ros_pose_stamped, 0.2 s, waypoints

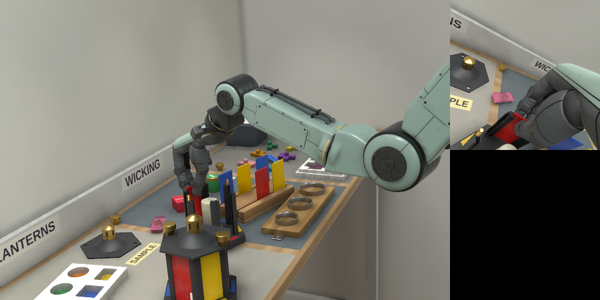R 769 191 114, 7 2 -100, 99 13 8, 0, tips 19 47 148, 30 64 150, 8 65 149, -14 52 67. Base. Camera -261 787 562, 79 -53 -29, -57 -82 -8
pose: {position: {x: 0.7693, y: 0.1914, z: 0.1142}, orientation: {x: 0.660, y: 0.750, z: 0.033, w: 0.020}}
gripper: {position: 0.0000}
thumb: {thumb_x: 0.0193, thumb_y: 0.0472, thumb_z: 0.1479}
index: {index_x: 0.0304, index_y: 0.0639, index_z: 0.1497}
middle: {middle_x: 0.0078, middle_y: 0.0649, middle_z: 0.1493}
ring: {ring_x: -0.0136, ring_y: 0.0517, ring_z: 0.0671}
base: {forward: 0.0000, left: 0.0000, turn_left: 0.000}

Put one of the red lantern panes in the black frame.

pose: {position: {x: 0.7695, y: 0.1915, z: 0.1081}, orientation: {x: 0.660, y: 0.750, z: 0.034, w: 0.021}}
thumb: {thumb_x: 0.0205, thumb_y: 0.0612, thumb_z: 0.1429}
index: {index_x: 0.0292, index_y: 0.0576, index_z: 0.1476}
middle: {middle_x: 0.0074, middle_y: 0.0597, middle_z: 0.1470}
ring: {ring_x: -0.0136, ring_y: 0.0518, ring_z: 0.0670}
base: {forward: 0.0001, left: 0.0000, turn_left: 0.000}
